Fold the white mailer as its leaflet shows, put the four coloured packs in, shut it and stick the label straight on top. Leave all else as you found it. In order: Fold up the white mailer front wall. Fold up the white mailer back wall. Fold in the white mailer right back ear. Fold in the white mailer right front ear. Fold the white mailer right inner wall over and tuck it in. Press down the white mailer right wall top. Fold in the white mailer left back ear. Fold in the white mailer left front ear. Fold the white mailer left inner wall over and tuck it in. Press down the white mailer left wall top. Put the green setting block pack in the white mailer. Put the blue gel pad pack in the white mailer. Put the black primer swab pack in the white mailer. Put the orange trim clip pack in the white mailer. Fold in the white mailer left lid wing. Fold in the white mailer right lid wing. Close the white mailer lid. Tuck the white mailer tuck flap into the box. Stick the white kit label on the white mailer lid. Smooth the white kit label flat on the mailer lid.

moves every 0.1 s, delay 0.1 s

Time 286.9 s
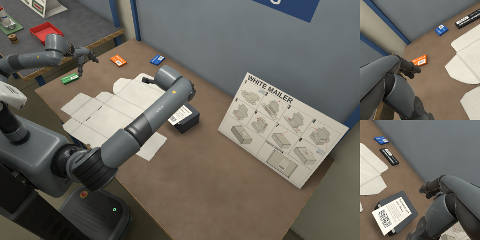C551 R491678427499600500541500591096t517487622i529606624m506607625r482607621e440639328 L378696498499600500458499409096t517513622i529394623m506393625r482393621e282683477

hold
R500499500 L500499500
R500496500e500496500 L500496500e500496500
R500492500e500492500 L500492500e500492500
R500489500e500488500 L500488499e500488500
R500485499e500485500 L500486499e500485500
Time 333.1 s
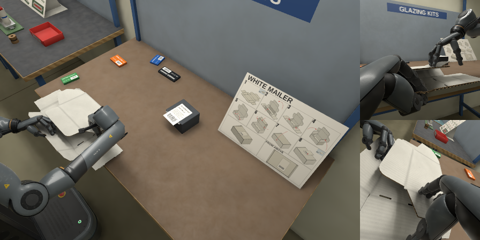C551 R402716413485599493450499587096t517487622i529602625m506609624r482607621e388666320 L347725418574562476439548437000t517465622i524452623m506445623r486441619e225664394

Rm500501502
R496518498491498499500i501505498m500501502
R496518498m500500502
Ri501506498m500500503
Ri501507498m500499503
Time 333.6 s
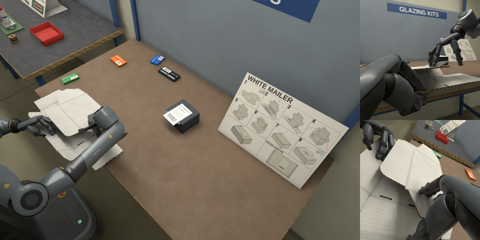C551 R402716413485599493450498587096t517487622i529603625m506610623r482607621e387666320 L347725418574562476439548437000t517464622i524452623m506445623r486441619e225664394

Ri500504499
Ri500501500m500497503
Ri500499500m500496502
Rm500494503
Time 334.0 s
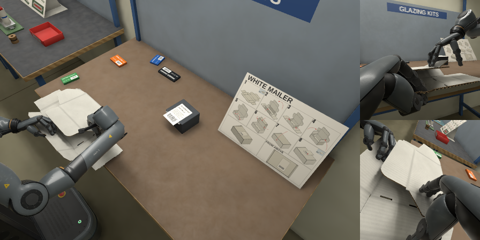C551 R401717413485599493450498586096t517487621i529607623m506612624r482607621e387666320 L347725418574562476439548437000t517464622i524452623m506445623r486441619e225664394

Rm500493503
Rm500493503
Rm500492503
Rm500491503
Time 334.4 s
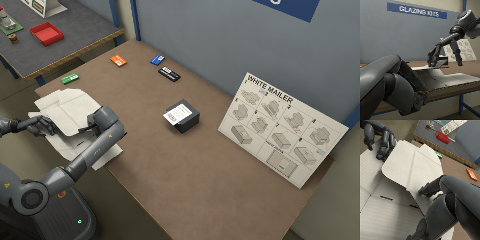C551 R401717413484598492449499586096t517487622i529602625m506611624r482607621e387666321 L347725418574562475439548437000t517465622i524452623m506445623r486441619e225664394

hold
Rm500491504
Rm500490504
R500514496
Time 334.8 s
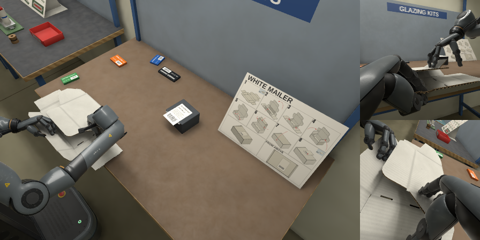C551 R401717413484598492449499586096t517487622i529602625m506610624r482607621e388666321 L347725418574562475439548437000t517464622i524452623m506445623r486441619e225664394

Rm500489503
Rm500488503
hold
R500514497m500488503
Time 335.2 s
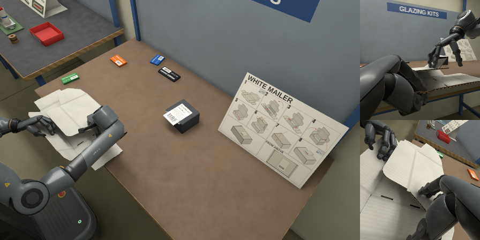C551 R401717413484598492449499586096t517487622i529602625m506609624r482607621e388666321 L347725418574562475439548437000t517464622i524452623m506445623r486441619e225664394

hold
hold
hold
Rm500489502
